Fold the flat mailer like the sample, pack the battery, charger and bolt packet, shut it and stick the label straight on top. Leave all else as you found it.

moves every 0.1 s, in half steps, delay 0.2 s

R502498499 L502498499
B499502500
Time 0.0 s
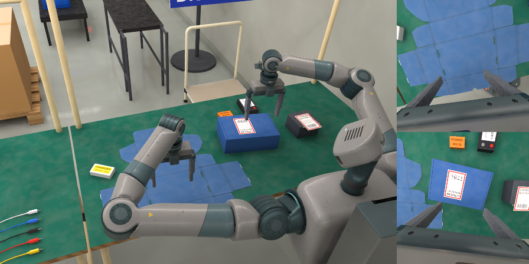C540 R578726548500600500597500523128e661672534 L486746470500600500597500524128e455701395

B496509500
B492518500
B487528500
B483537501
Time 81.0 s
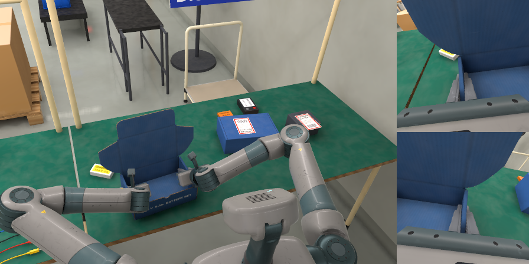C540 R493764503466560572590500543010e594702481 L438765476467563570590499543009e388693395

L488530497
L487538494
L483546493e502542515
L483548493
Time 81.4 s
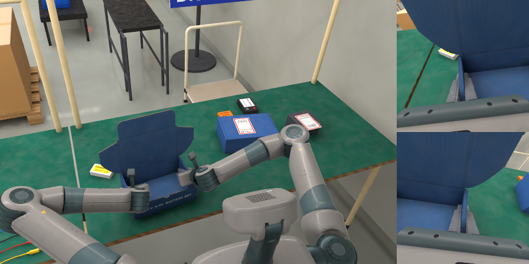C540 R493764503466560572590500543010e593702481 L438765477467563571590499543010e388693395

hold
hold
hold
hold
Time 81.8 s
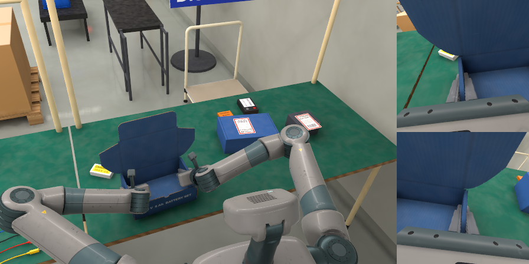C540 R494764502466560573591500542010e593702481 L438765477467562572591499542010e388693395

R502474494492498498509 L491510493503498505510
R506444485479500492500 L501472496496500501508
R514416473466500486500 L508436488485500496500e505444481
R521400456459500484500 L518398480481504493500e506416464
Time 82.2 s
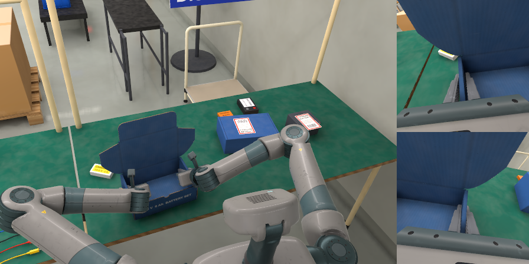C540 R494763502467562572591500542010e593701481 L438765476468564570590500543020e388693395

R526398443454498485500 L525390461470502487500e508408458
R534406445452498484515 L528398452465500484500e508416458
R561430476458502488500 L528400452464500481500e511424462
R590454511467508491507 L525402455466500482500
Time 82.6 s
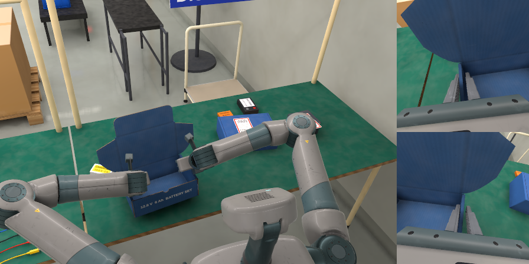C540 R497747496476579556591499541026e596684477 L440750472472576559591501542018e389679389

R616474539478512496500 L520422466475502487500
R630486555486514498507
R631492564490516497500
R631496566492516498507e609514483
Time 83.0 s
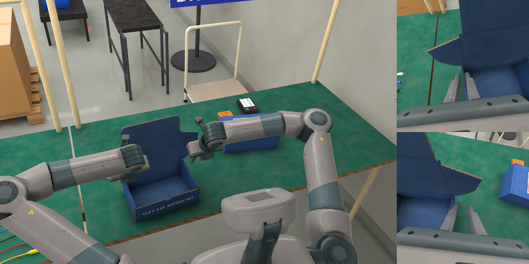C540 R510741498481587545593501537040e605680476 L443738467479586547591500542018e390671384

R630498568492516498500e604514479 L502498499
R633496567494516498508
R633496567494516498500
R633496567494516498507
